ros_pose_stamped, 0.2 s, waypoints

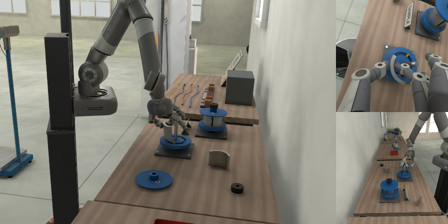R 369 -186 955, 28 45 -84, 95 -27 17, 3, tips 0 -15 175, 30 95 176, 0 11 176, -30 95 176. Base. Camera -2 -1668 1508, 24 92 -31, 97 -24 4
pose: {position: {x: 0.3694, y: -0.1860, z: 0.9551}, orientation: {x: -0.753, y: -0.596, z: -0.263, w: 0.093}}
gripper: {position: 0.0025}
thumb: {thumb_x: 0.0000, thumb_y: -0.0152, thumb_z: 0.1746}
index: {index_x: 0.0303, index_y: 0.0949, index_z: 0.1760}
middle: {middle_x: 0.0000, middle_y: 0.0106, middle_z: 0.1763}
ring: {ring_x: -0.0303, ring_y: 0.0949, ring_z: 0.1760}
base: {forward: 0.0000, left: 0.0000, turn_left: 0.000}

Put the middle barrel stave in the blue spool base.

pose: {position: {x: 0.3704, y: -0.1862, z: 0.9550}, orientation: {x: -0.753, y: -0.596, z: -0.262, w: 0.092}}
gripper: {position: 0.0000}
thumb: {thumb_x: 0.0000, thumb_y: 0.0005, thumb_z: 0.1671}
index: {index_x: 0.0303, index_y: 0.0958, index_z: 0.1759}
middle: {middle_x: 0.0000, middle_y: -0.0136, middle_z: 0.1638}
ring: {ring_x: -0.0303, ring_y: 0.0958, ring_z: 0.1759}
base: {forward: 0.0001, left: 0.0000, turn_left: 0.000}
